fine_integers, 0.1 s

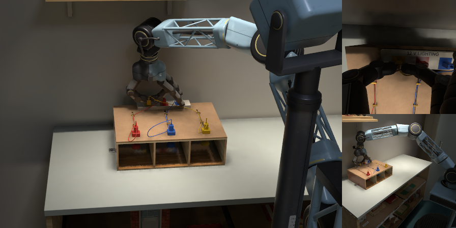R 876 310 141, 22 -4 -97, -8 -100 2, 8, tips 0 -17 157, 30 113 166, 0 14 158, -30 113 166. Base. Camera -853 616 985, 87 -19 -45, -21 -98 2
87576,30987,14067,30850,-1230,3538,752,0,-1673,15673,3034,11317,16600,0,1409,15836,-3034,11302,16572,0,0,0

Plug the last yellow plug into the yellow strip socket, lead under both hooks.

87556,30890,12813,30768,-1211,3512,0,0,-1423,15639,3034,11295,16638,0,851,15737,-3034,11346,16528,4,0,-1
